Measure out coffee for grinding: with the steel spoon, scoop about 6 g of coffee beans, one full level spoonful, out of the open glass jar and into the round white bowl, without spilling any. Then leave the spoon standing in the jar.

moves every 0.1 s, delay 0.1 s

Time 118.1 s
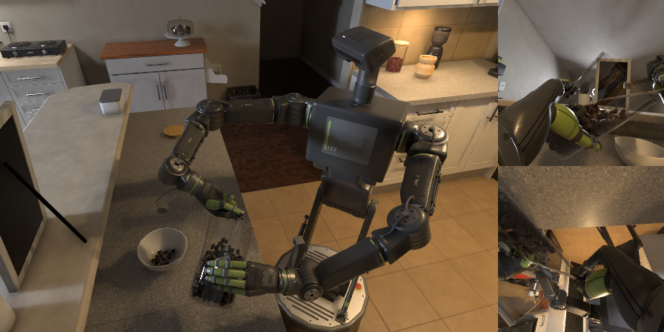C536 R494651392590499455517594530000t514537623i525548625m506549623r490543556l478541551e468618480 L484663358407521530534579551096t519514622i519389620m503391624r487391619l472397603e602643374

Ri496497499
Rt502528487i496495498
Ri497490496
hold
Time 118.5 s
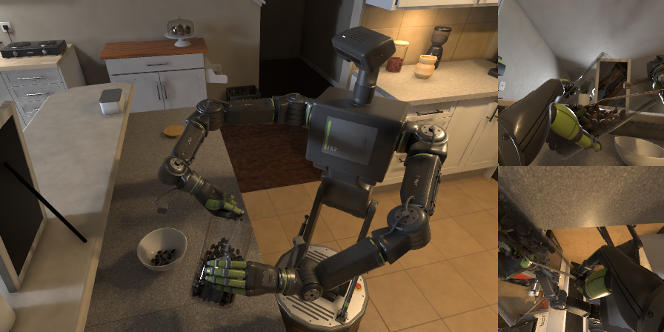C536 R494651392590499455517594530000t514538623i524549625m506549623r490543556l478541551e468618480 L484663358407521530534579551096t519514622i519389620m503391624r487391619l472397603e602643374

hold
hold
hold
hold
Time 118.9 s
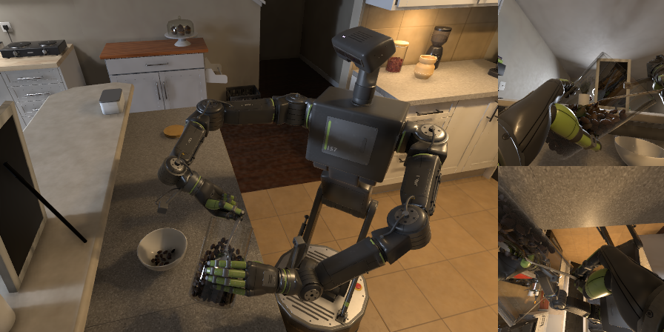C536 R494651392590499455517594530000t514538623i524549625m506549623r490543556l478541551e468618480 L484663358407521530534579551096t519514622i519389620m503391624r487391619l472397603e602643374

hold
hold
Rt503527487
hold
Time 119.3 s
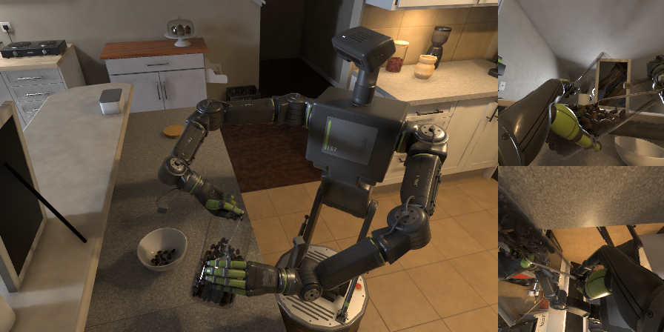C536 R494651392590499455517594530000t514538623i524549625m506549623r490543556l478541551e468618480 L484663358407521530534579551096t519514622i519389620m503391624r487391619l472397603e602643374

hold
hold
hold
hold
